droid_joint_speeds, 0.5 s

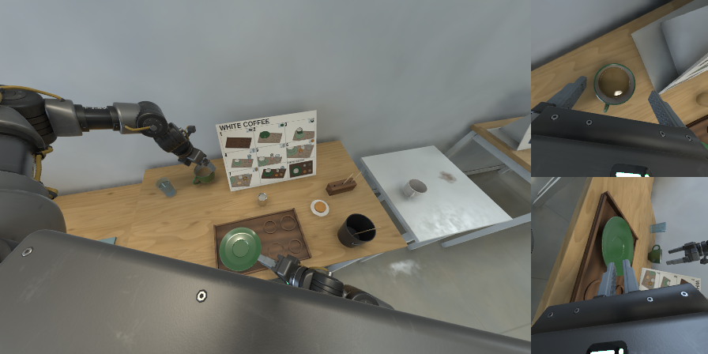R joints 2 30 -70 128 -6 -39 -75, 234 43 939, 28 82 -50, 17 48 86, 13. L joints 91 55 -116 102 -49 -14 -62, 547 380 982, 30 -9 -95, -26 -97 1, 110. Torso joints 881. Base. Head 11 54. Camera 122 15 1566, 57 12 -81, 20 -98 0

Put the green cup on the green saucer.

[0.00, 0.00, 0.00, 0.00, 0.00, 0.00, 0.01, 0.88, -0.01, -0.02, 0.01, -0.09, 0.01, 0.05, -0.02, 0.00, 0.000, 0.000, 0.000, 0.000, 0.00, 0.00]
